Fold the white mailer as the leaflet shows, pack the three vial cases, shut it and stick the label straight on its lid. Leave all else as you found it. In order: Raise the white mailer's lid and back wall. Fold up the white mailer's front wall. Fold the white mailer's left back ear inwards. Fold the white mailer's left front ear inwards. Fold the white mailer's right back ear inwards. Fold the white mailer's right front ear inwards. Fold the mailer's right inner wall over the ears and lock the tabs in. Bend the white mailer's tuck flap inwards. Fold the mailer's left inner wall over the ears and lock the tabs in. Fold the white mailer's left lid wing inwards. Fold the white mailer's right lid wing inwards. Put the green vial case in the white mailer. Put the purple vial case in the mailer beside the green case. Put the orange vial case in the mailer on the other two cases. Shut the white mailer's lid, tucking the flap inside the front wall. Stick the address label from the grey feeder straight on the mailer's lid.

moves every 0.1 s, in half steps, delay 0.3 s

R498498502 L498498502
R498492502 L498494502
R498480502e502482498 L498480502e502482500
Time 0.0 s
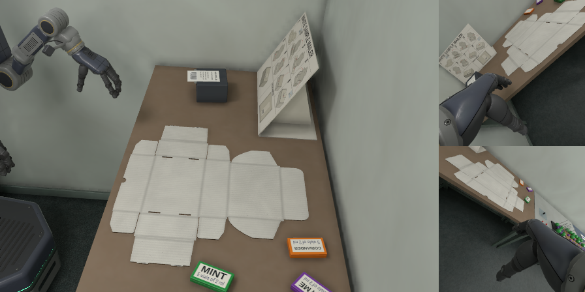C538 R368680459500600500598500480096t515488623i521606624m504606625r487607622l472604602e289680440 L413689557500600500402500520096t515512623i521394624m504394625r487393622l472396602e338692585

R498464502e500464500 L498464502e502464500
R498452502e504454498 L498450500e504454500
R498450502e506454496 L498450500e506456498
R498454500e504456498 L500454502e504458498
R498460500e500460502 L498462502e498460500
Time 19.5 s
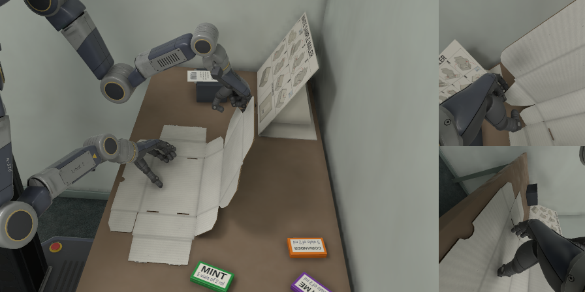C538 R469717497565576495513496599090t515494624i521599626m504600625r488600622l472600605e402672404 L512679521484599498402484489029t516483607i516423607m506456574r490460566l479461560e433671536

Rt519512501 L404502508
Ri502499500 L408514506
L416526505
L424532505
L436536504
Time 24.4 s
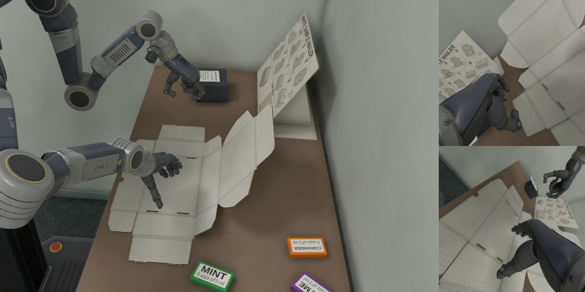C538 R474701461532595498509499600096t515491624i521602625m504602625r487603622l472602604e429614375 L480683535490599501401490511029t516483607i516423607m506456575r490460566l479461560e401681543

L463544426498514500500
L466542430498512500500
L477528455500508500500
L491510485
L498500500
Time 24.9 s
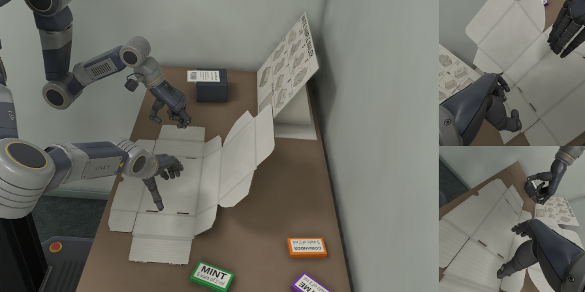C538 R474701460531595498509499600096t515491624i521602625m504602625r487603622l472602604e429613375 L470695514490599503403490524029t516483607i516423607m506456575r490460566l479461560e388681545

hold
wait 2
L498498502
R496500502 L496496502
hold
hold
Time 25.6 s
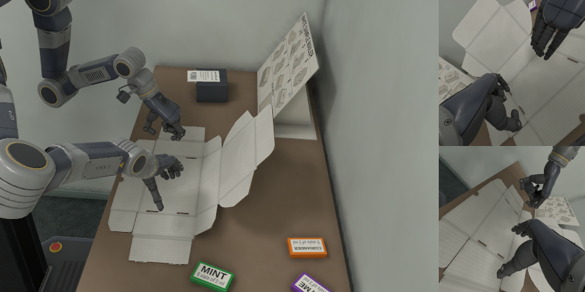C538 R474701460531595498509499600096t515491624i521602625m504602625r487603622l472602604e429614375 L469698510490599503404490526029t516483607i516423607m506456575r490460566l479461560e387681545

L498500502
hold
B497500500
B485502500
B469504500
B457505500
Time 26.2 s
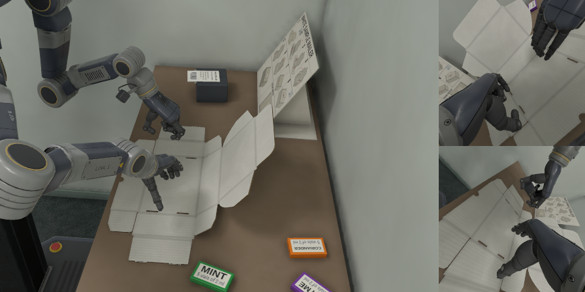C538 R473702460531595498509499600096t515491624i521602625m504602625r487603622l472602604e429614375 L468698511490599503404489526029t516483607i516423607m506456575r490460566l479461560e387681545

B452505500
B456505500
B467504500
B484502500
hold
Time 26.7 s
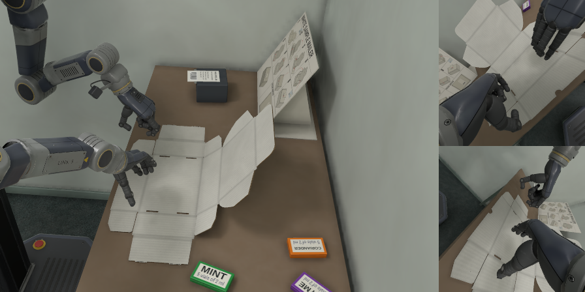C538 R450700464532595498509499600096t515491624i521602625m504602625r487603622l472602604e407614378 L445697514491600503404490526029t516483607i516423607m506456575r490460566l479461560e365681549

hold
hold
hold
hold
hold
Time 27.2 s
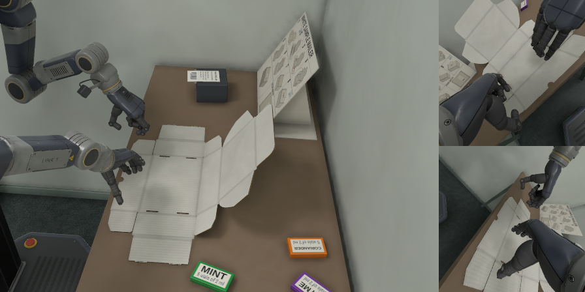C538 R449702465531595498509499600096t515492624i521602625m504602625r487603622l472602604e404614379 L444698515490599503404489526029t516483607i516423607m506456575r490460566l479461560e362681550

hold
hold
hold
Li502502502
Li504506504
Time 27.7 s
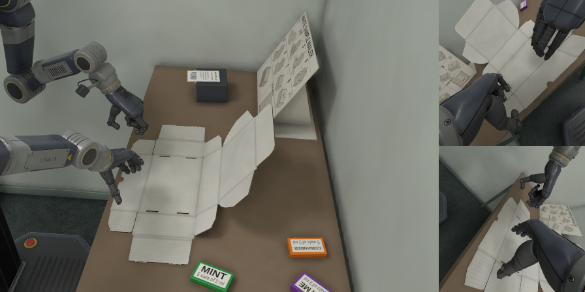C538 R448701465531595498509499600096t515492624i521602625m504602625r487603622l472602604e403614379 L443698515490599503404490526029t516483607i516423607m506456575r490460566l479461560e361681550

Li504509500
Li504512496
Li503512495
Li502511494
Li500510494
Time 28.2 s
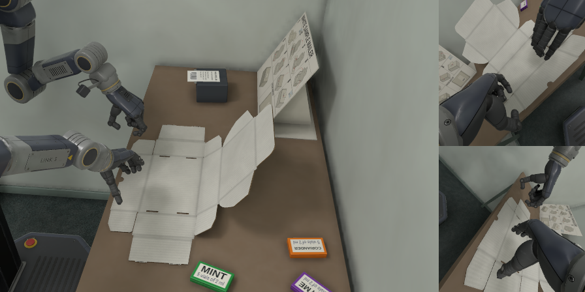C538 R448701465531595498509499600096t515491624i521602625m504602625r487603622l472602604e403614379 L443697515490599503404490526024t516483607i521432608m506456575r490460566l479461560e361681550

Li499510493
Li499509493
Li499508492
Li499507492
Li499507491
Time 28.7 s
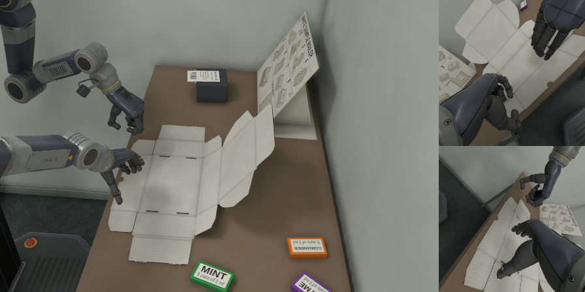C538 R448701465531595498509499600096t515492624i521602625m504602625r487603622l472602604e403614379 L443697515490599503404490526016t516483607i522449598m506456575r490460566l479461560e361681550

R504500504t500504500i500498500m500496500r500496500l500498501 L498502496500500498500i499506491
R537502518t500512500i500490500m500488500r500488500l501492504 L499516476497500488500i499505491
R572504532i500489500m500488500 L501532452493498476500i500504491
R588506539500498500500t500511500i500490500m500488500r500489500l501492503 L501540444492498472500i500504491
R591506541t500511500i500490500m500489500r500489500l500490502 L499540446492498472500i500504492
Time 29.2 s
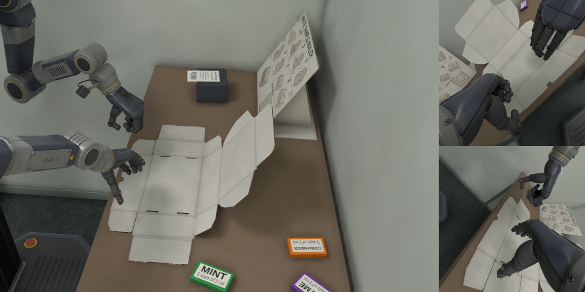C538 R451702466531595498509499600086t515496625i521598626m504598625r488598622l472599605e406614381 L443699513494600502404493526011t516483607i520459584m506456575r490460566l479461560e359681551

R587510543t500506500i500491500m500495500r500495500l500490502e545540553 L495540454492500474500i499503494
R581516545t500504500i500497500m500495500r500495500e544540559 L492542464493500476500i500502496
R567530548t500502500i500497500e538548564 L492542470493500478500
R551544545t500506500e530550562 L492538470495500480500
R528550528t500502500e515546545 L495524482497500488500
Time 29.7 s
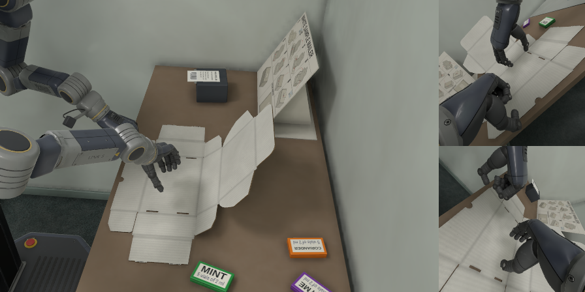C538 R476705477531595498508499600058t515510625i521583626m504584625r488584622l473584609e420623395 L444710499518598496405518525008t516483607i520465573m506456575r490460566l479461560e349678556

R509546511t500506500i500497500m500498500e502538526 L498508494
R500526502t500498500i500500499m500499500
R498506498t500498500
Ri500501500m500501500 L498498502
L498498502
